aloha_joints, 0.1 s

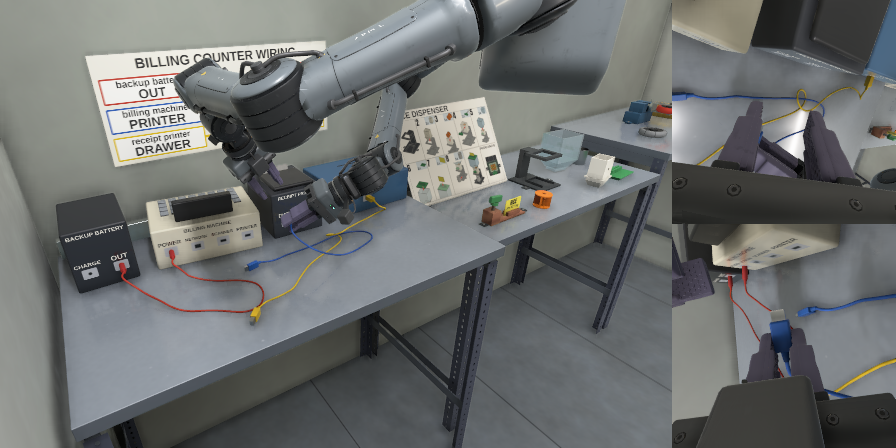R joints 56 8 -120 91 30 -62 142, 456 123 113, 78 35 -52, -27 -56 -78, 16. L joints 61 32 -67 77 -76 4 -83, 518 98 186, -11 -52 -85, -47 -72 51, 40. Torso joints 588. Base. Camera 43 886 560, 32 -82 -46, -93 -36 -1
[1.062, 0.560, -1.173, 1.337, -1.321, 0.069, -1.457, 0.42, 0.981, 0.144, -2.091, 1.587, 0.531, -1.079, 2.483, 0.17, 0.588, 0.000, 0.000, 0.000]

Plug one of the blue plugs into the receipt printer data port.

[1.116, 0.496, -1.239, 1.353, -1.227, -0.014, -1.241, 0.37, 0.917, 0.220, -1.920, 1.647, 0.300, -1.116, 2.479, 0.00, 0.588, 0.000, 0.000, 0.000]
